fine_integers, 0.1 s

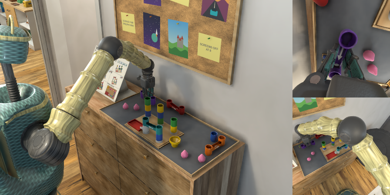R 884 75 59, 0 0 -100, -99 11 0, 22. Base. Camera -243 -1204 1026, 57 66 -49, 75 -67 -3
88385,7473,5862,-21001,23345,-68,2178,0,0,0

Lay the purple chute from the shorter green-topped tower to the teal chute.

86870,4835,9771,-22771,21628,-53,0,-2,2,5
